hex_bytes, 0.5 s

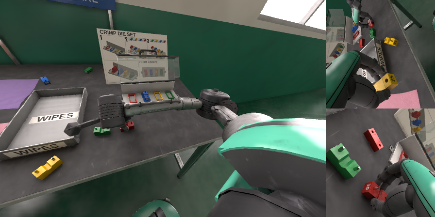R -103 381 283, 23 97 11, -42 0 91, 22, tips 15 28 124, 24 65 125, 6 65 126, -10 41 66, -22 39 59. L -461 272 26, -14 97 22, -85 0 -52, 18, tips 16 -30 124, 24 -62 125, 7 -62 125, -11 -43 56, -22 -42 51. Base. Head -37 33. Camera 406, 10 68 73, 99 -14 0

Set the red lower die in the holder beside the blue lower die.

800800800800800800F858369B872F7E972979C7F87277888018047CC80C8007D6800800800800800800F7F800800800800800800800800800800800800800800800800800800800800
